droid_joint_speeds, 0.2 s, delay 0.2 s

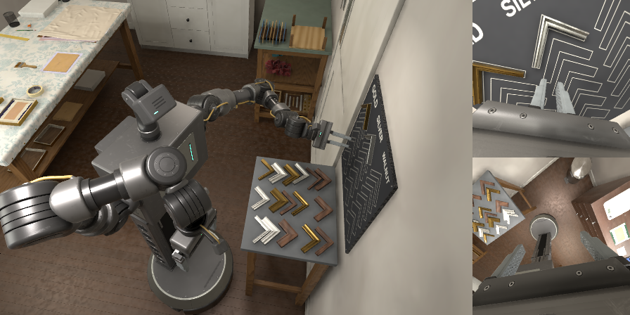R joints 163 25 -126 107 -77 61 158, 392 -234 1476, 0 0 -100, 0 -100 0, 110. L joints 24 68 -30 126 12 -55 20, 603 451 1292, 98 17 -6, 9 -73 -67, 20. Torso joints 900. Base. Camera 622 -438 2198, -31 53 -79, 87 49 -1

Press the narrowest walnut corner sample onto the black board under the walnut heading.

[0.00, 0.00, 0.00, 0.00, 0.00, 0.00, 0.00, 0.00, -0.11, 0.27, -0.13, -0.27, -0.96, 0.44, 1.15, 0.82, 0.000, 0.000, 0.000, 0.00]
